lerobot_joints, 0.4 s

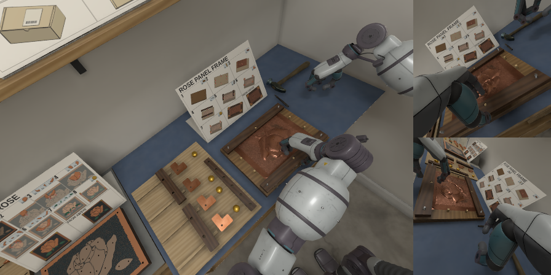R joints 33 32 -6 88 63 -86 -51, 682 -346 906, 1 0 -100, 53 85 1, 11, tips 24 36 133, 26 81 135, 8 54 93. L joints 41 23 -68 118 1 -99 75, 507 -56 867, 2 1 -100, -99 -12 -2, 48, tips 22 -24 153, 30 -92 155, 6 -92 154. Torso joints 557. Base. Camera 341 328 1607, 52 -16 -84, -52 -84 -16
{"right_j1.pos": 33.3, "right_j2.pos": 32.3, "right_j3.pos": -5.6, "right_j4.pos": 87.9, "right_j5.pos": 63.3, "right_j6.pos": -85.5, "right_j7.pos": -50.5, "right_grip.pos": 9, "right_thumb_x.pos": 24.0, "right_thumb_y.pos": 35.8, "right_thumb_z.pos": 133.2, "right_index_x.pos": 25.9, "right_index_y.pos": 80.9, "right_index_z.pos": 135.1, "right_middle_x.pos": 8.5, "right_middle_y.pos": 54.0, "right_middle_z.pos": 93.0, "left_j1.pos": 41.2, "left_j2.pos": 22.5, "left_j3.pos": -67.8, "left_j4.pos": 118.1, "left_j5.pos": 0.7, "left_j6.pos": -99.1, "left_j7.pos": 74.7, "left_grip.pos": 40, "left_thumb_x.pos": 21.6, "left_thumb_y.pos": -23.7, "left_thumb_z.pos": 153.3, "left_index_x.pos": 29.8, "left_index_y.pos": -92.4, "left_index_z.pos": 154.7, "left_middle_x.pos": 6.1, "left_middle_y.pos": -92.0, "left_middle_z.pos": 154.3, "t1.pos": 557.0, "forward.pos": 0.0, "left.pos": 0.0, "turn_left.pos": 0.0}

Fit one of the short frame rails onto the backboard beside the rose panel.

{"right_j1.pos": 33.3, "right_j2.pos": 32.3, "right_j3.pos": -5.6, "right_j4.pos": 87.9, "right_j5.pos": 63.3, "right_j6.pos": -85.5, "right_j7.pos": -50.5, "right_grip.pos": 10, "right_thumb_x.pos": 23.7, "right_thumb_y.pos": 35.4, "right_thumb_z.pos": 133.5, "right_index_x.pos": 25.7, "right_index_y.pos": 80.9, "right_index_z.pos": 135.1, "right_middle_x.pos": 8.5, "right_middle_y.pos": 54.1, "right_middle_z.pos": 93.1, "left_j1.pos": 43.8, "left_j2.pos": 22.0, "left_j3.pos": -63.2, "left_j4.pos": 113.4, "left_j5.pos": -2.3, "left_j6.pos": -98.7, "left_j7.pos": 79.2, "left_grip.pos": 43, "left_thumb_x.pos": 21.6, "left_thumb_y.pos": -22.4, "left_thumb_z.pos": 153.3, "left_index_x.pos": 30.0, "left_index_y.pos": -93.8, "left_index_z.pos": 154.7, "left_middle_x.pos": 6.1, "left_middle_y.pos": -93.0, "left_middle_z.pos": 154.1, "t1.pos": 556.9, "forward.pos": -0.2, "left.pos": -0.1, "turn_left.pos": 0.0}
